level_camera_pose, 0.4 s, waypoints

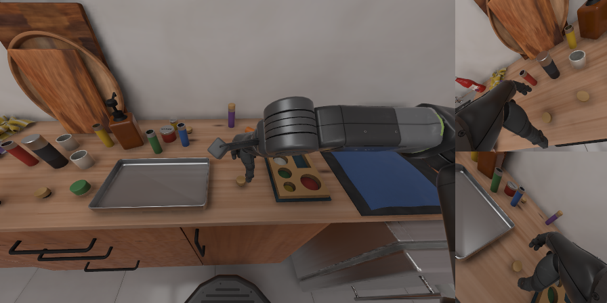R 42 326 271, 0 100 0, -31 0 95, 72, tips 15 5 125, 23 92 126, 6 92 125, -10 40 67, -21 39 60. L -650 303 202, 1 100 -1, 25 -1 -97, 96, tips 15 12 123, 24 -105 124, 6 -106 125, -10 -40 67, -21 -39 60. Base. Head 0 37. Camera 412, 0 70 71, 100 0 0
R511581318500600500469500595072t500500500i500500500m500500500r500500500l500500500 L337576301501600499525499403096t500500500i500500500m500500500r500500500l500500500 B500500500 E500500

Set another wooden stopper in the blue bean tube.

R510586318500600500469500595049t500511500i500488500m500487500 Lr500501501
